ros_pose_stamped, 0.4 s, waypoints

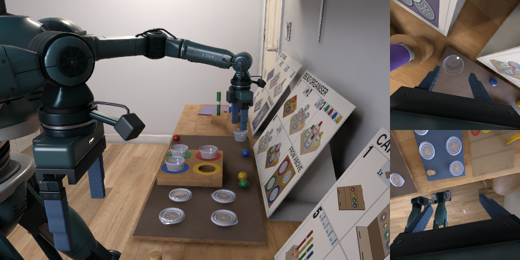R 315 -334 979, 1 1 -100, 0 -100 -1, 110. L 568 396 873, -1 -1 -100, 31 -95 1, 68. Base. Camera 499 -728 1240, -7 94 -33, 100 7 0
right_pose: {position: {x: 0.3148, y: -0.3337, z: 0.9790}, orientation: {x: -1.000, y: 0.000, z: -0.004, w: 0.003}}
right_gripper: {position: 0.1100}
left_pose: {position: {x: 0.5684, y: 0.3960, z: 0.8730}, orientation: {x: 0.987, y: 0.159, z: -0.007, w: 0.005}}
left_gripper: {position: 0.0683}
base: {forward: 0.0000, left: 0.0000, turn_left: 0.000}

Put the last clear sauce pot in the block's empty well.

right_pose: {position: {x: 0.3148, y: -0.3338, z: 0.9794}, orientation: {x: -1.000, y: 0.001, z: 0.000, w: 0.000}}
left_pose: {position: {x: 0.5775, y: 0.4086, z: 0.8650}, orientation: {x: 0.988, y: 0.157, z: -0.006, w: 0.003}}
base: {forward: -0.0004, left: -0.0001, turn_left: 0.000}
